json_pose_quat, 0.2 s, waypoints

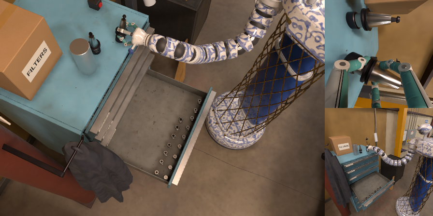R 931 -277 725, 67 -73 -14, -29 -43 85, 38, tips 0 -30 145, 7 6 141, -42 10 146. Camera 1083 645 2008, -15 -33 -93, -93 35 2
{"arm": {"position": [0.931, -0.277, 0.725], "rotation": [0.525, 0.752, 0.082, 0.389], "gripper": 0.038, "thumb": [0.000, -0.030, 0.145], "index": [0.007, 0.006, 0.141], "middle": [-0.042, 0.010, 0.146]}}

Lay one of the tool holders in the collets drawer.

{"arm": {"position": [0.889, -0.153, 0.738], "rotation": [0.464, 0.800, 0.098, 0.368], "gripper": 0.022, "thumb": [0.000, -0.006, 0.134], "index": [-0.009, -0.005, 0.128], "middle": [0.004, -0.002, 0.127]}}
